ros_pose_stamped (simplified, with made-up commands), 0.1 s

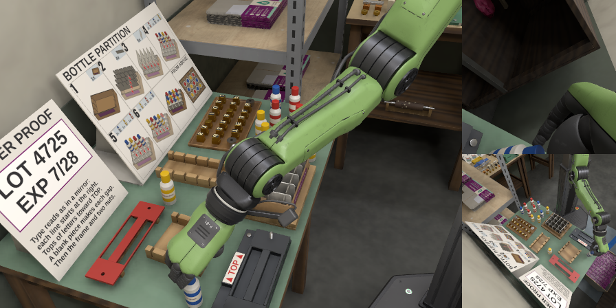R 605 -356 80, 2 -37 -93, 100 7 0, 6, tips 15 31 124, 16 60 125, 6 44 68, -10 40 60. Base. Camera 871 25 688, -55 -56 -62, -68 73 -5
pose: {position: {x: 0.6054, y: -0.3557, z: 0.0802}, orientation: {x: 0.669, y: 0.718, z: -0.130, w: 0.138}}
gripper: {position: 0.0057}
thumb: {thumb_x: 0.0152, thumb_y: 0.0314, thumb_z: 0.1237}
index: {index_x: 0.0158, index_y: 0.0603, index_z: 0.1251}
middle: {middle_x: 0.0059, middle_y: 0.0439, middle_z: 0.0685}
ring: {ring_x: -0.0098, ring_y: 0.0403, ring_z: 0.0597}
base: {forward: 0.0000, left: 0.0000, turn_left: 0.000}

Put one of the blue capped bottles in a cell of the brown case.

pose: {position: {x: 0.6055, y: -0.3558, z: 0.0871}, orientation: {x: 0.670, y: 0.717, z: -0.131, w: 0.139}}
gripper: {position: 0.0000}
thumb: {thumb_x: 0.0162, thumb_y: 0.0425, thumb_z: 0.1202}
index: {index_x: 0.0174, index_y: 0.0509, index_z: 0.1217}
middle: {middle_x: 0.0059, middle_y: 0.0439, middle_z: 0.0655}
ring: {ring_x: -0.0098, ring_y: 0.0413, ring_z: 0.0567}
